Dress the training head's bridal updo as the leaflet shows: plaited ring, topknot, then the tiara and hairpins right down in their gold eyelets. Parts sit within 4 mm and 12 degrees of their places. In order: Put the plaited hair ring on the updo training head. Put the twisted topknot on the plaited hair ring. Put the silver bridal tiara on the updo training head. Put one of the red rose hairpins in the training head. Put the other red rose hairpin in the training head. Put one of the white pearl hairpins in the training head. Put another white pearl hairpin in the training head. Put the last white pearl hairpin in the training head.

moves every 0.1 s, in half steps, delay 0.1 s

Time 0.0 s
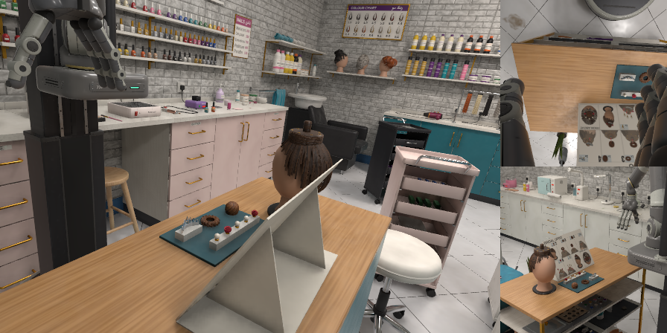C518 R418510406500600500553500585152t500408676i530590678m500590678r470590678e386392484

hold
B505500500
B518500500
B533500500
B541500500
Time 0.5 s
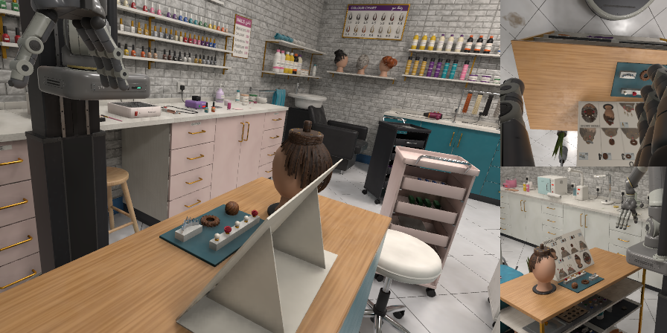C518 R422510403500600500553500585152t500408676i530590678m500590678r470590678e388392483

B540500500
B529500500
B513500500
hold
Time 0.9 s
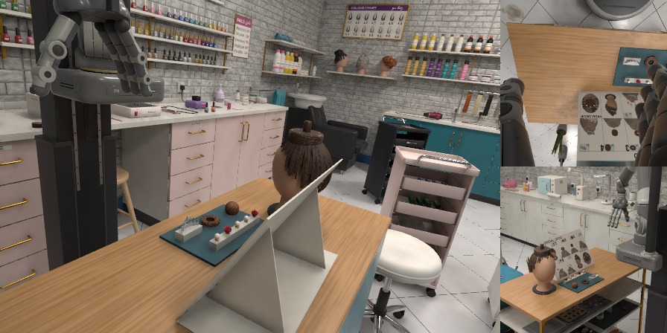C518 R436511395500600500553500585152t500408676i530590678m500590678r470590678e402392474

hold
hold
hold
hold
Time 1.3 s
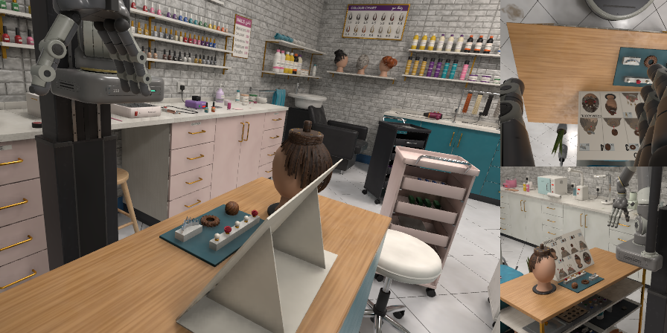C518 R435511395500600500553500585152t500408676i530590678m500590678r470590678e402392474

hold
hold
hold
Ri500502499r500502499
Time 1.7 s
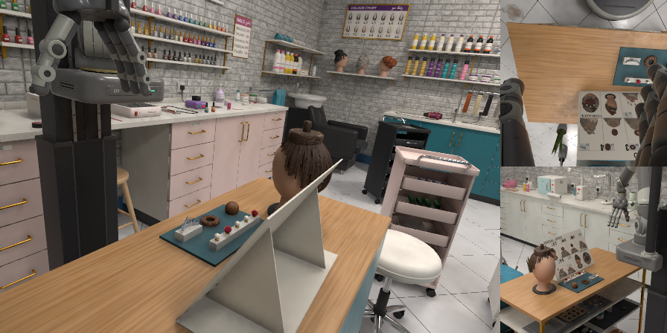C518 R435511395500600500553500585152t500408676i530590678m500590678r470590678e403392474

Ri500511495r500511495
Ri500517491r500517491
Ri500523487r500523487
Ri500521487r500521487
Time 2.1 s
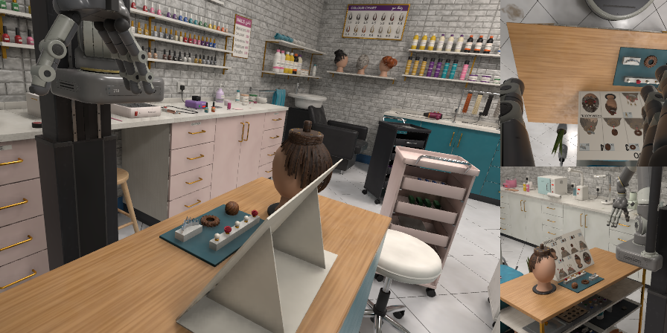C518 R435511395500600500553500585152t500408676i530602673m500590678r470602673e403392474

Ri500519487r500519487
Ri500512491r500512491
hold
hold
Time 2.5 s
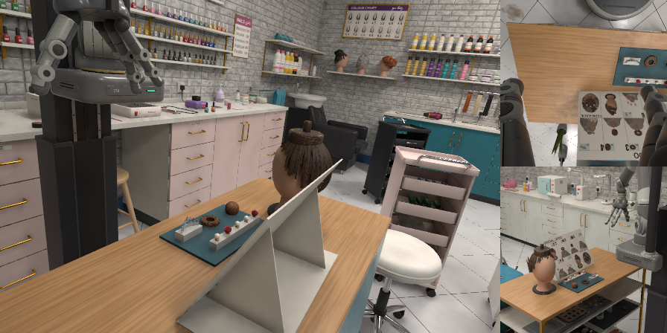C518 R435510395500600500553500585152t500407676i530624658m500590678r470624658e403392474

R510512512500514500500t500509500m500492500
R522526526500530500500t500512500m500488500
R532538540500546500500t500511500m500489500
R537546547500558500500t500509499m500490499
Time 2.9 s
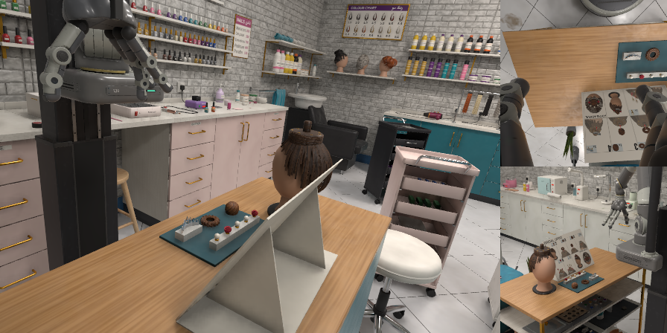C518 R438514399500600500565500576141t500416677i530624658m500581679r470624658e403392474

R537546547500564500500t500508499m500489499
R537544545500568500500t500507500m500489500
R535542543500568500500t500507500m500488500
R533542542500568498500t500507500m500488500
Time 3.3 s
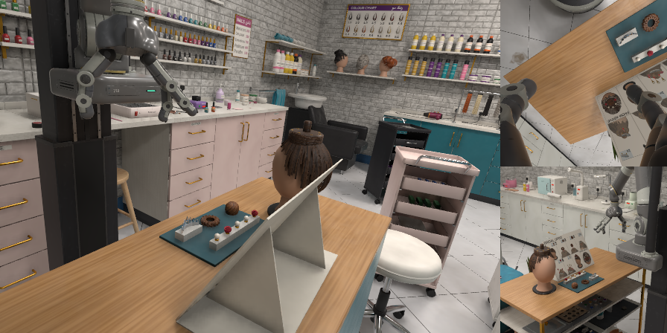C518 R447525409499600500594501535120t500425676i530624658m500568678r470624658e407392474

R532540540500568498500t500507500m500488500
R532538538500568500500t500508500m500488500
R532538538500568500500t500508499m500488500
R530538538498568498500t500509500m500490500
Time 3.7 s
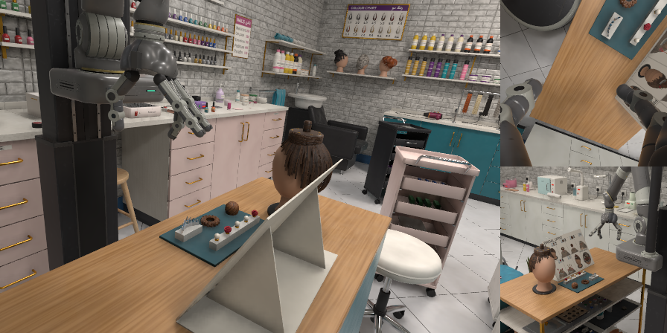C518 R454534418499600500599501483098t500433676i530624658m500554678r470624658e412393472

R530536536498568498500t500509500m500495500
R528534535500566500500t500510500m500497500
R531534534500568500500t500510500
R530536536500568498500t500510500
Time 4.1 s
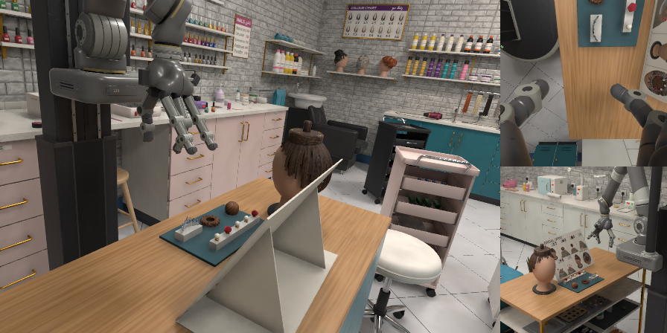C518 R460542425499600500577501436081t500443676i530624658m500547678r470624658e419395472

R530536536500568498500t500499500m500497500
R528536535500568500500t500506499i500499501m500486498r500499501
R531536534500566500500t500503500i500501499m500499500r500501499
R530536536498566498500t500508499i500500499m500492499r500500499
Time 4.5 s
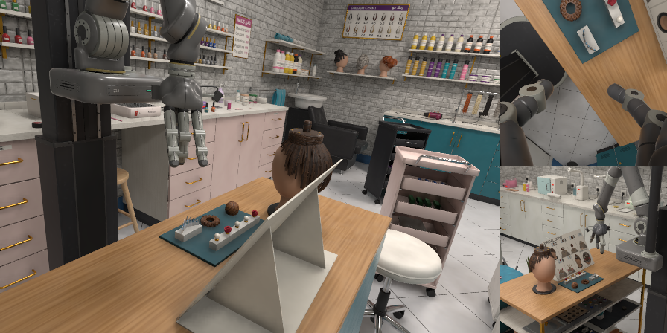C518 R467550433499600500534501406068t500448676i530623658m500540677r470623658e428398472

R531536534498568498500t500503500i500501499m500507501r500501499
R530538536500568500500i500503497r500503497
R533540534500568500500i500503497r500503497
R535540534500568498500i500504496r500504496
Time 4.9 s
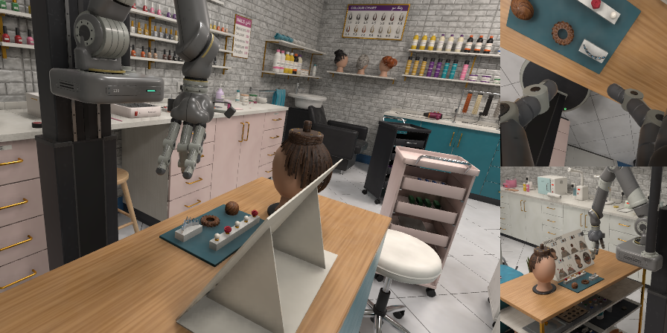C518 R474558441499600500482500402068t500452676i530622660m500544678r470622660e439403476

R534542536498566498500
R534544536498566500500i500503497r500503497
R537548535500568500500
R535554530500566498500
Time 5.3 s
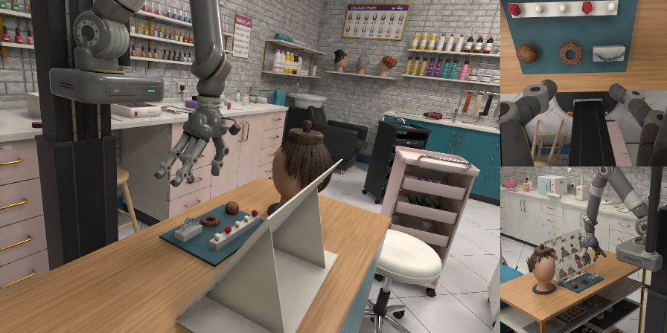C518 R482568449499600500435499424070t500452676i530621660m500545678r470621660e452410481

R527562519498562498500i500503497r500503497
R518564511500558500500
R511554504500544498500
R502540498498528498500i500503497r500503497
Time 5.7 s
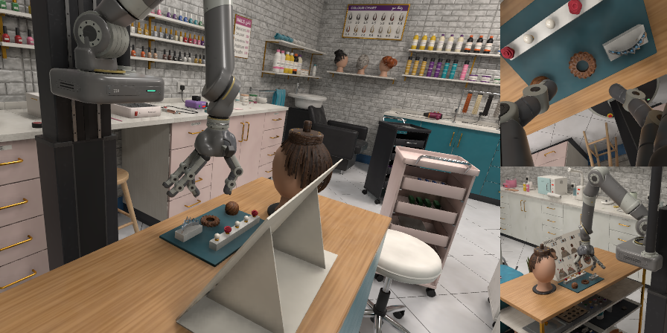C518 R487582453499600500408499461070t500452676i530619662m500545678r470619662e464421485

R498520498498514498500
Ri500503497r500503497
Ri500503497r500503497
Ri500503497r500503497
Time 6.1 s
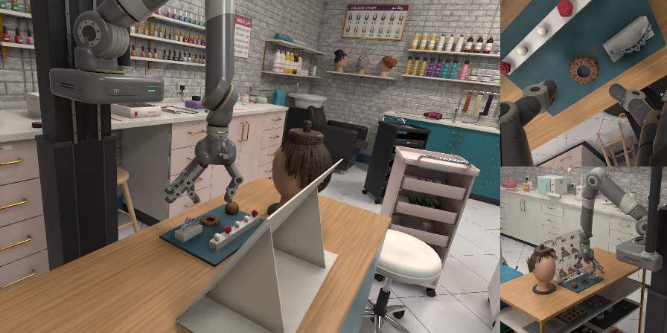C518 R488586452500600500405500470070t500452676i530618663m500545678r470618663e467425483

R498502500
R500522500
R500542498
R500554498502500500500i500506495r500506495
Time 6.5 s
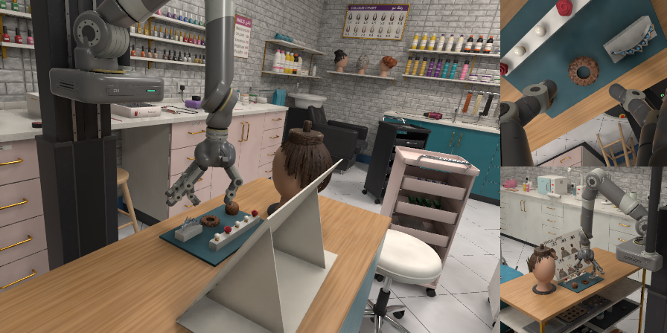C518 R488589452500600500405500470070t500452676i530616665m500545678r470616665e468426482

R500554498t500504500i500509492m500496500r500509492
R498544500500500500500t500512500m500488500
R500534500t500512500m500488500
R500520500t500507500m500494500
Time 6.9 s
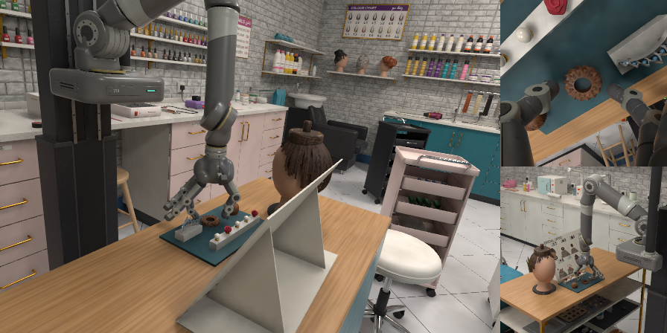C518 R487600452499600500405500470058t500458676i530619662m500539678r470619662e473434475

R500508500i500504496m500495499r500504496
Rt500506499i500501499m500489498r500501499
Rt500509498i500497503m500484496r500497503
Ri500494504r500494504
Rt500510498i500494505m500484496r500494505
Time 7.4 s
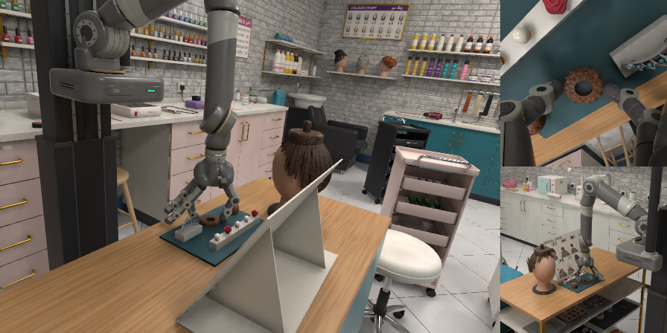C518 R488601452500600500405500470052t500461676i530617664m500536678r470617664e474436473

R498500500i500493505r500493505
R496480501i500492505r500492505
R493456503
R491428507
R490410509i500494503r500494503
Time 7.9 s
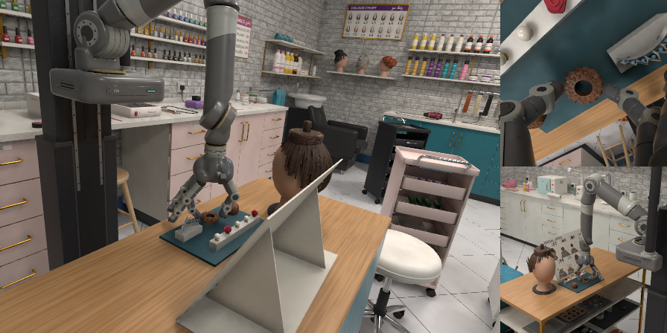C518 R487597452500600500405500470052t500461676i530606671m500536678r470606671e472432475

R498400514500498500500
R507398517i500494503r500494503
R519400521500494502500i500494503r500495503
R530402523500492502500
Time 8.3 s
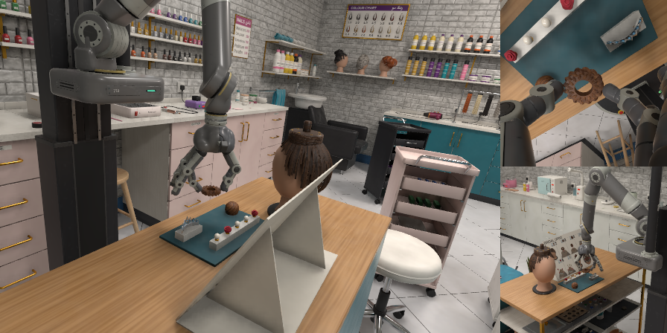C518 R487575455501600500405501469052t500461676i530601674m500536678r470601674e461417489

R540406525500490502500i500496502r500496502
R549410525500488502500i500497501r500499500
R556414526500488502500
R562418529502488502500r500499500
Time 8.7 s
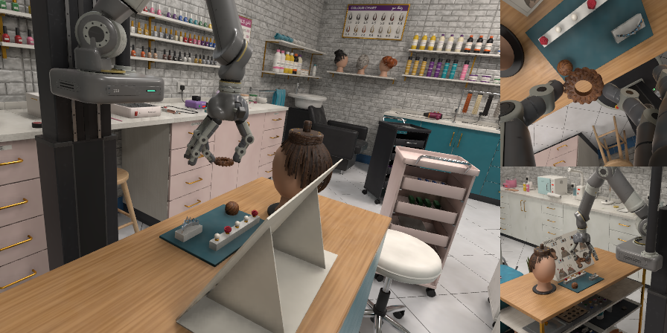C518 R495554460501600500407501462052t500461676i530596676m500536678r470596676e450407502

R570424530502488502500
R574428529500488500500
R578432530500488500500
R582438530500488500500
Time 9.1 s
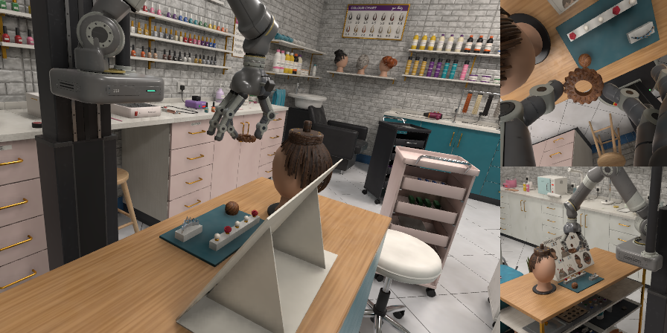C518 R509537467500600500411500454052t500461676i530594676m500536678r470595676e445405507

R586444531500490500500
R588446531500490500500
R590452532500492500500
R590458530500494500500
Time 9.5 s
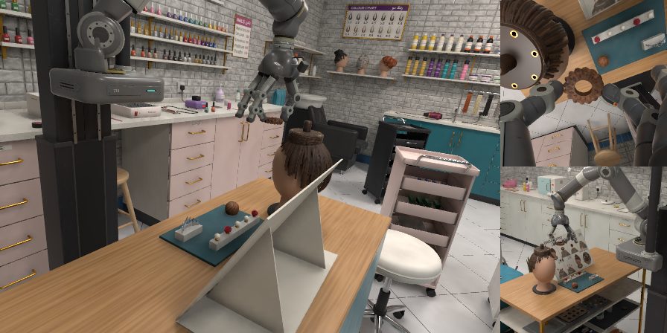C518 R528524474500600500415500447052t500461676i530594676m500536678r470595676e449408510

R589464527
R581472526
R562486519
R543496511
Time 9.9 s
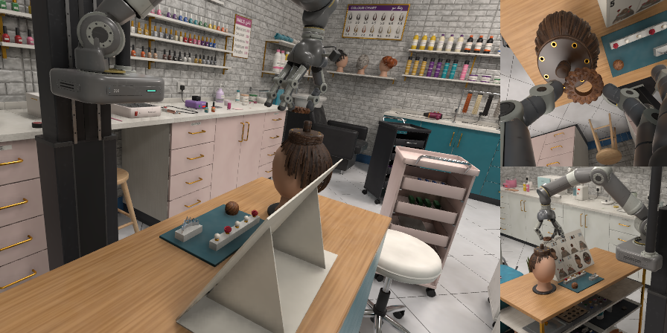C518 R547516480499600499416499445052t500461676i530594676m500536678r470595676e459416511

R521500506
hold
hold
hold
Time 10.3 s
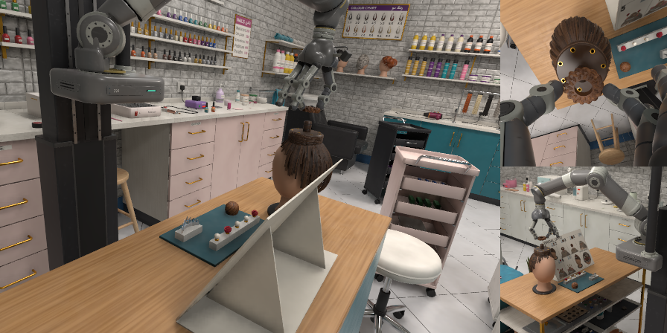C518 R553516482499600500416499445052t500461676i530594676m500536678r470595676e462420511

R500516502
R501532506
R501540506
R499538504
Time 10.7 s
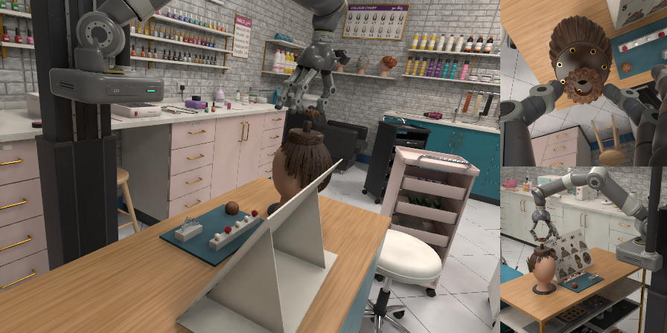C518 R552519482500600500416500445052t500461676i530594676m500536678r470595676e463420512

R498534502
R500532500
R500532500
R500528500
